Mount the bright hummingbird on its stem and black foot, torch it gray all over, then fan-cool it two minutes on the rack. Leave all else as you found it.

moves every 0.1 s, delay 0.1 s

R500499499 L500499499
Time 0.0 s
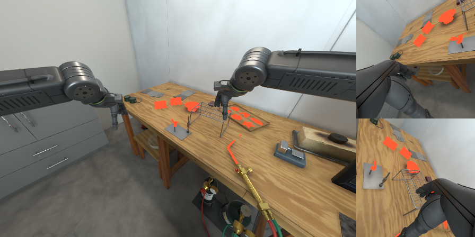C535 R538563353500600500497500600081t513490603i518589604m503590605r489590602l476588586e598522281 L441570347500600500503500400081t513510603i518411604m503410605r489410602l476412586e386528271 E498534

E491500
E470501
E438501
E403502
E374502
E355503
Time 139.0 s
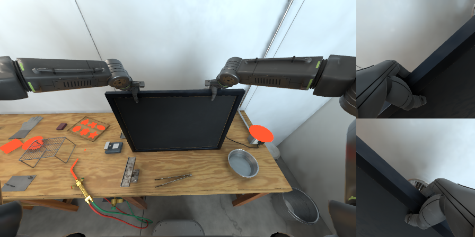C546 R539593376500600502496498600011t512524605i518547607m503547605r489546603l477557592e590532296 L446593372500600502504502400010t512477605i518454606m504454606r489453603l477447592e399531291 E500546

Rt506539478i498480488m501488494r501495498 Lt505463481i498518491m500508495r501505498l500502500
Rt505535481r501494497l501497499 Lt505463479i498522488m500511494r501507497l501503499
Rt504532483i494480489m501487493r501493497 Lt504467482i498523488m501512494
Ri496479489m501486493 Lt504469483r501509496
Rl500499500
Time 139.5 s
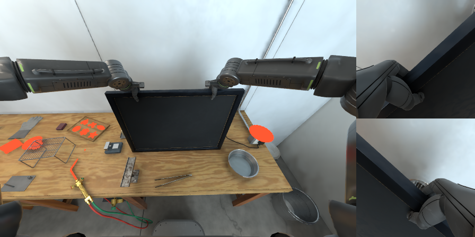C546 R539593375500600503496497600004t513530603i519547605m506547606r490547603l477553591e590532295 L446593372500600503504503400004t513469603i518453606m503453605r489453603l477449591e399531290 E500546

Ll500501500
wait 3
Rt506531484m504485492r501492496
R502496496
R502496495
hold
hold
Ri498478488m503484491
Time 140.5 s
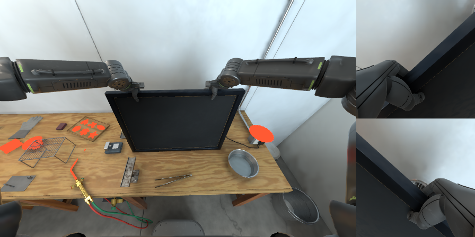C546 R539593375499600504495496600004t513530603i518547605m501547606r489547602l477553591e591532294 L447593372500600504503504400004t513470603i517454606m504453605r489453603l477448592e399531290 E500546

hold
hold
hold
R500495497 L500496497499499500500
R500493497 L500494497
R500490497500501500500t504530485m499485491 L500492497500499500500
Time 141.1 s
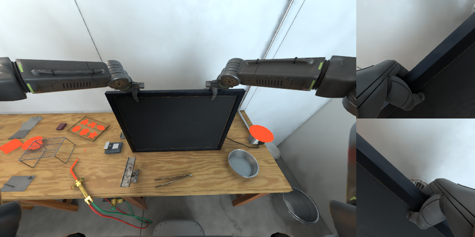C546 R539593375500600503496497600004t513530603i518547605m505547606r489547602l477553591e591532294 L446593372500600504503504400004t513470603i517454606m504453605r489453603l477448592e398531290 E500546

R501488496 L500489497t503469484m500512493l500502500
R501485496501501500500 L500487496500499500500
R501484495501500500500 L500485495501499500500
R501480494501500500500 L500484494l501504499
R500479495501500500500 L500482495
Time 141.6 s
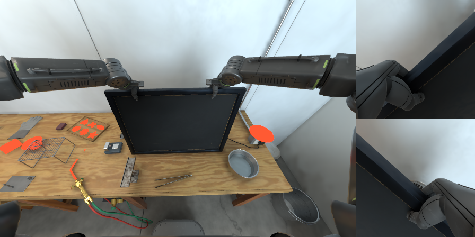C546 R539590374499600505496495600004t513530603i518546605m504546606r489547602l477553591e592531293 L446591371500600505504505400004t513470603i517454606m504454605r489453603l476448592e398530289 E500546

R500476495 L500475495
R501474495 L500472496
R501472494 L500470495
R501470493 L500470493e504489497
R501468492e496489497 L500469491e504488497
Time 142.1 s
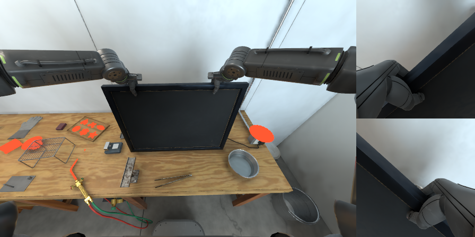C546 R539583374499600506495494600004t513530603i518546605m504546606r489547602l477553591e592529291 L447583371500600506504506400004t513470603i517454606m504454605r489453603l477449592e397528287 E500546

R501467491e496488497 L500467490e504488496
R501467490e496488496 L500466490e503489496
R501466489i498479489m500485490r501492496l501498500e497488496 L500465490e503489496
R501465489e497488495 L500465490e503489495
R501464488e497488495 L500465489e503488495
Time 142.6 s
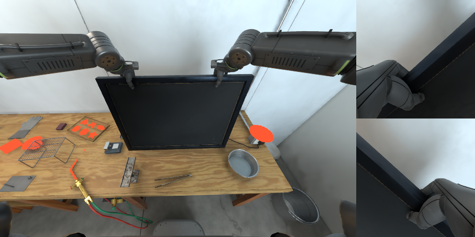C546 R539572372499600506495494600004t513530603i518546605m504546605r489547602l478553592e593524289 L447572369500600506504506400004t513470603i517454606m504454605r489453602l477449592e397524285 E500546

R501464488e497489495 L500464488e503488495
R501463487e497489496 L500464487e504489495
R501464488e496489496 L500463488e504489495
R501464488e495489496 L500465488e504489496
R501469490e495491497 L500469490e505490497
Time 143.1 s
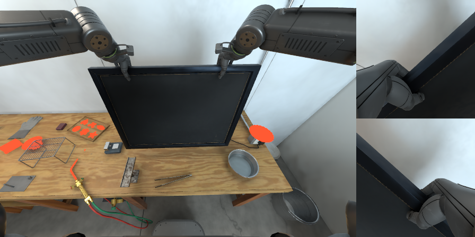C546 R539559368499600506495494600004t513530603i518546605m503546605r489547602l478553592e593519285 L447559365500600506503506400004t513470603i517454606m504454605r489453602l477449592e397519281 E500546

R501474491t505529486e495492498 L500474491e505492498
R501482493 Le504495500
L500488495
hold
hold
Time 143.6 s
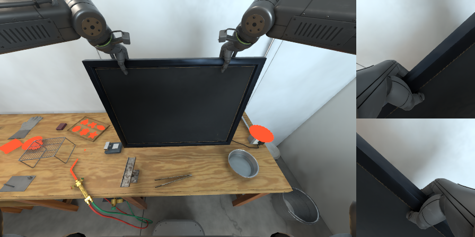C546 R539554367499600506495494600004t514530603i518546605m503546605r489547602l478553592e593518284 L447554364500600506504506400004t513470603i517454606m504454605r489453602l477449592e397517280 E500546

hold
L500495496t504470485 E506500
E525500
E554500
E587500
